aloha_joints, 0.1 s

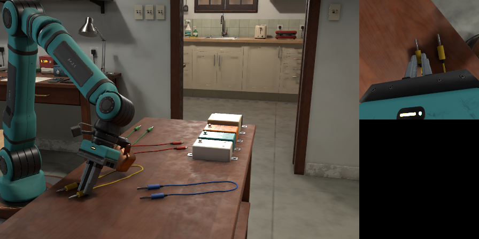R joints 8 12 108 -34 63 -76, 713 -202 17, -4 -50 -87, -100 8 1, 12. Camera 1442 -791 452, -56 78 -26, 81 59 0
[0.136, 0.212, 1.889, -0.597, 1.091, -1.334, 0.11]

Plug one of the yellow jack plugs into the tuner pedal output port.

[0.136, 0.209, 1.884, -0.594, 1.097, -1.339, 0.00]
